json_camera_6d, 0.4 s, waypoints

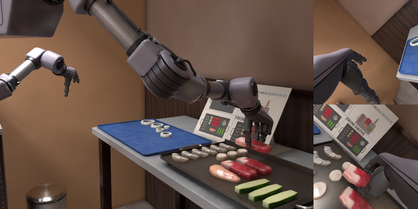R 335 133 1062, -1 98 18, 74 -11 66, 41, tips 15 19 124, 23 75 125, 5 75 125, -12 43 56, -28 40 50. L -408 -83 1463, -8 78 62, -18 60 -78, 96, tips 15 12 123, 26 -105 124, 5 -106 125, -16 -106 122, -40 -102 103. Base. Camera 1261, 0 -98 -17
{"right": {"position": [0.335, 0.133, 1.062], "rotation": [-0.673, -0.136, 0.727, 0.739, -0.114, 0.664], "gripper": 0.041, "thumb": [0.015, 0.019, 0.124], "index": [0.023, 0.075, 0.125], "middle": [0.005, 0.075, 0.125], "ring": [-0.012, 0.043, 0.056], "little": [-0.028, 0.040, 0.050]}, "left": {"position": [-0.408, -0.083, 1.463], "rotation": [0.980, 0.174, -0.099, -0.185, 0.597, -0.780], "gripper": 0.096, "thumb": [0.015, 0.012, 0.123], "index": [0.026, -0.105, 0.124], "middle": [0.005, -0.106, 0.125], "ring": [-0.016, -0.106, 0.122], "little": [-0.040, -0.102, 0.103]}, "base": [0.000, 0.000, 0.000]}

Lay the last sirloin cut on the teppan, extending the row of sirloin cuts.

{"right": {"position": [0.373, 0.166, 1.043], "rotation": [-0.524, -0.150, 0.838, 0.851, -0.088, 0.517], "gripper": 0.026, "thumb": [0.016, 0.031, 0.122], "index": [0.022, 0.069, 0.124], "middle": [0.005, 0.070, 0.124], "ring": [-0.012, 0.042, 0.056], "little": [-0.027, 0.039, 0.051]}, "left": {"position": [-0.408, -0.083, 1.463], "rotation": [0.980, 0.174, -0.099, -0.185, 0.597, -0.780], "gripper": 0.096, "thumb": [0.015, 0.012, 0.123], "index": [0.026, -0.105, 0.124], "middle": [0.005, -0.106, 0.125], "ring": [-0.016, -0.106, 0.122], "little": [-0.040, -0.102, 0.103]}, "base": [0.000, 0.000, 0.000]}
